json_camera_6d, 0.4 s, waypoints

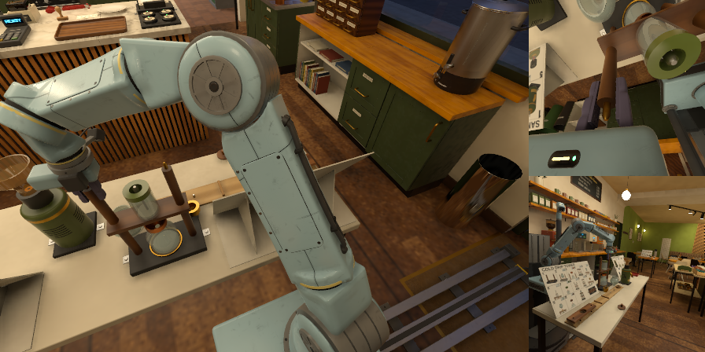R -349 38 534, 0 68 73, 97 -18 17, 20. Base. Camera 697, 0 -67 -74
{"arm": {"position": [-0.349, 0.038, 0.534], "rotation": [-0.249, -0.709, 0.660, 0.969, -0.184, 0.167], "gripper": 0.020}, "base": [0.000, 0.000, 0.000]}

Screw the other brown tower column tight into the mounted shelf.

{"arm": {"position": [-0.353, 0.044, 0.529], "rotation": [0.562, -0.612, 0.557, 0.827, 0.411, -0.384], "gripper": 0.000}, "base": [0.000, 0.000, 0.000]}
